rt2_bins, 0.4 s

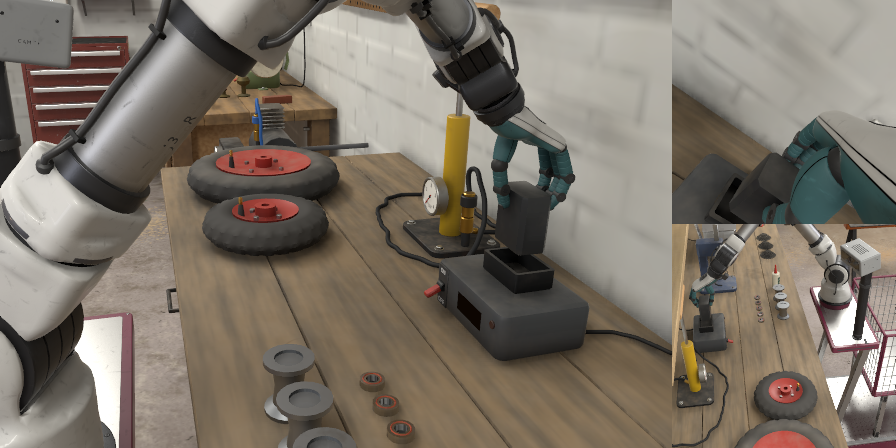R 908 103 193, -1 1 -100, 100 2 -1, 37, tips 16 21 124, 20 73 125, 4 73 125, -13 72 122. Camera 418 -672 491, 26 90 -36, 96 -27 1

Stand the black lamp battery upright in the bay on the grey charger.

0 130 130 128 128 128 125 195 128 128 128 128 128 128 128 128 128 128 128 128
